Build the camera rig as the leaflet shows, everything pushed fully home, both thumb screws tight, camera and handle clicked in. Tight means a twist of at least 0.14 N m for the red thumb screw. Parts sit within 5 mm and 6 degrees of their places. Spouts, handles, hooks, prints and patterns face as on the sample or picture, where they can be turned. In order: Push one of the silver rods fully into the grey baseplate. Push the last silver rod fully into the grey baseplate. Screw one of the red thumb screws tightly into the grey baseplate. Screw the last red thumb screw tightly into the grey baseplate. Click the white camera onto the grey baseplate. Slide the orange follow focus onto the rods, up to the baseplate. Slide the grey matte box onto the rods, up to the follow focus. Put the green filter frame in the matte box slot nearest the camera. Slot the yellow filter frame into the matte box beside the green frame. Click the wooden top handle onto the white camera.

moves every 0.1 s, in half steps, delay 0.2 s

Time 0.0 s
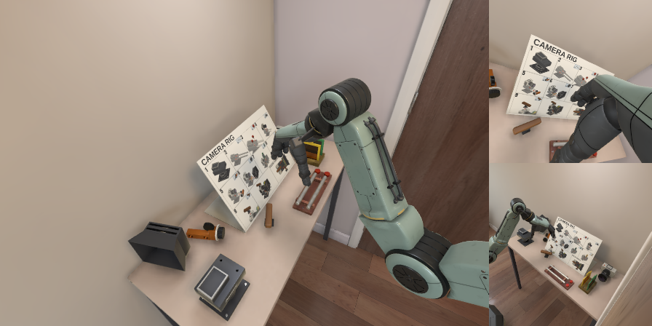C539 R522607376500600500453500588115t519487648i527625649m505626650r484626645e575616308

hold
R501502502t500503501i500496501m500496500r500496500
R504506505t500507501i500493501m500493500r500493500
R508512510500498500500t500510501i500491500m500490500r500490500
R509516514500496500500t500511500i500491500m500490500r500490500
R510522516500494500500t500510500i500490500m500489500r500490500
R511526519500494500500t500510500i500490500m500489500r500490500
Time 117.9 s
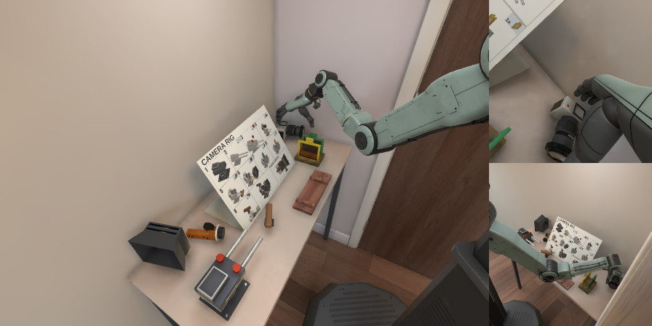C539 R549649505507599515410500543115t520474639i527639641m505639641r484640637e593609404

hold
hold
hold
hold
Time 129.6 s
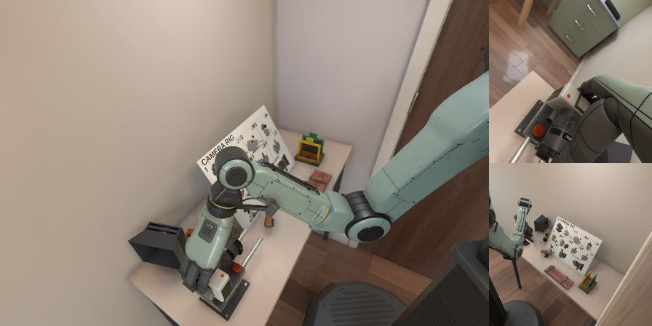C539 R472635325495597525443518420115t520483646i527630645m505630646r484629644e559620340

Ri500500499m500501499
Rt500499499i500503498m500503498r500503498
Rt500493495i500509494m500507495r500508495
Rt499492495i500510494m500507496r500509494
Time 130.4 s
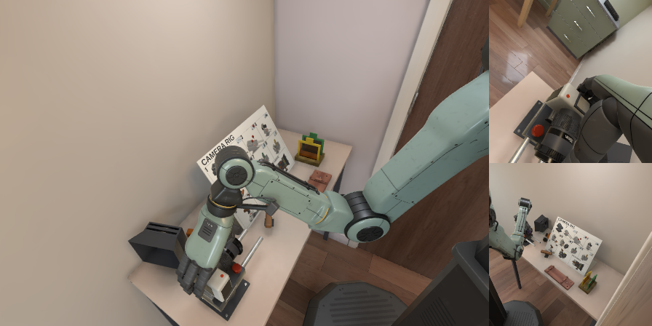C539 R472635325495597524443517419115t520473640i527641638m505638641r484639638e559620340

R499448498t500505503i500497502m500495503r500493504
R501450497t500508505i500494504m500492505r500490506
R501464497501506502500t500510506i500490506m500490506r500489506
R501482497499516504500t500508505i500489507m500489505r500489504
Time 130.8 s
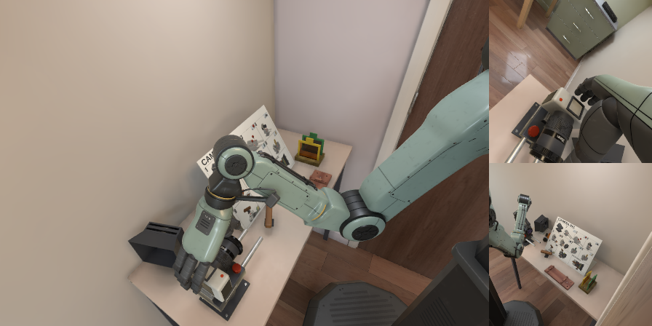C539 R472627325495597524443517419115t519475640i527640639m505637643r484637639e556618340

R499486498496528508500i500490506m500489503r500489502
R499484496494538508500t500506503i500490505m500489502r500490501
R499480496493546511500t500508502i500490503m500490501r500490500
R497476497492550513500t500510501i500490501m500490500r500490500
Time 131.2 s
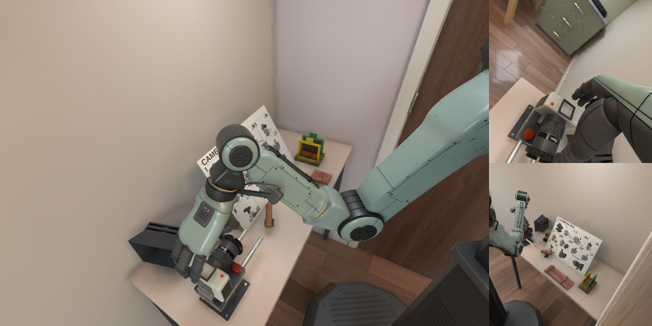C539 R472621324494597524433514427115t519484647i527628647m505624649r484623645e555618339

R496476499493552515500t500510501i500491500m500490500r500489500
R494480502494552513500t500510500i500491500m500490500r500489500
R494484506493552511500t500510500i500491500m500490500r500489500
R491486510492552513500t500511500i500490500m500489500r500489500
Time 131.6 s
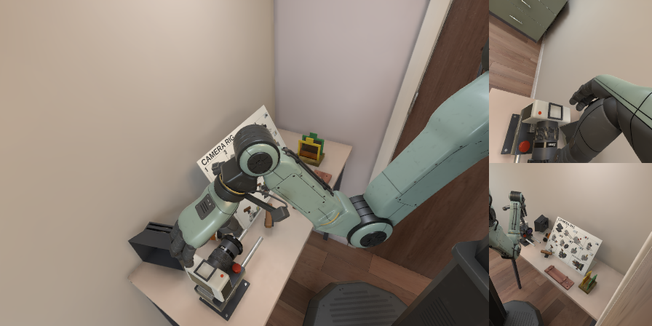C539 R471616324493598520410502457098t519496649i527615650m506611650r484609645e559620336

R488492515491552512500t500511500i500490500m500489500r500489500
R488496519491552512500t500511500i500489500m500489500r500489500
R486500522493554511500t500511500i500489500m500489500r500490500
R485506524493554509500t500510500i500489500m500489500r500495500
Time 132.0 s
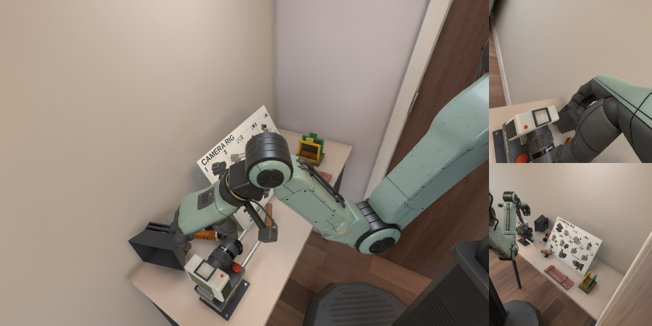C539 R469613326492598516400493497071t519509649i527602650m506597650r484595645e561621333

R482510527493552509500t500510500i500489500m500495500r500495500
R482514532493552509500t500510500i500493500m500495500r500496500
R481518536491554510500t500509500i500494500
R479522541490554508500t500504500i500496500
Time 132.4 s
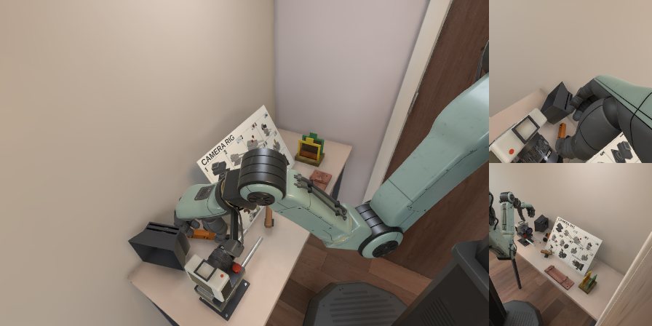C539 R465614331491599513409486538045t519522649i527588650m506584650r484585645e561620330

R477528544490552508500t500500499i500498500
R476534547492552507500t501506499i500495499m500497499
R476538551491554505500t500501500i500499500m500499500
R475540555489554506500t500503500i500497500m500499500
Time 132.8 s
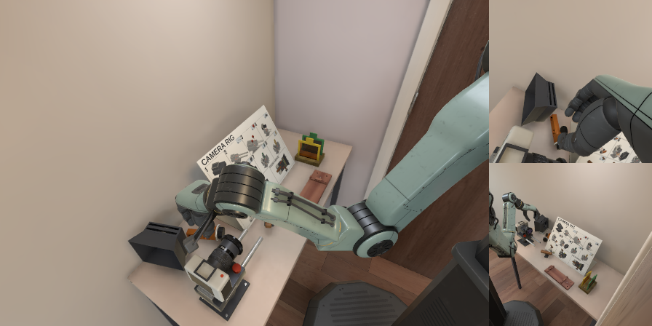C539 R460619340489599509433486573033t519529649i527582650m506582650r484582645e557618330

R474546558489554506500t500499500i500501500m500501500
R473552561489554506500
R473554561489552506500
R474554560491550505500
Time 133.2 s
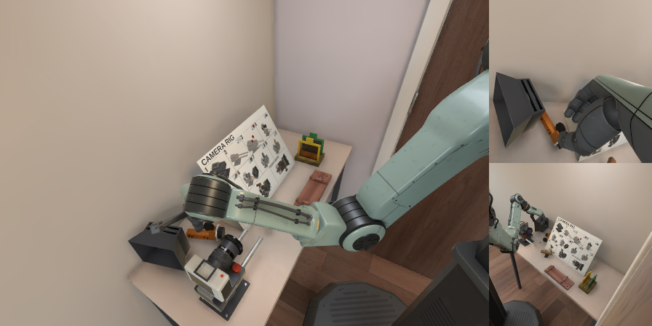C539 R455629352488599506470491595029t520532648i527579650m506580650r484582645e550614332

R477546550492544503500
R482538540492534503500
R489530529497520503500
R493524522499508503500
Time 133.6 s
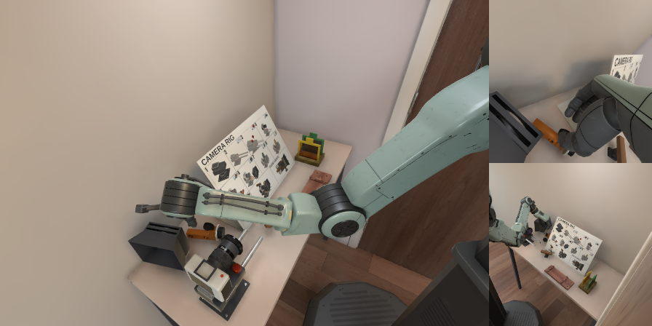C539 R449640365487599503508498600030t520532648i527580650m506581650r484582645e541607337

R495522510
R499522503
R502514499
R500504500
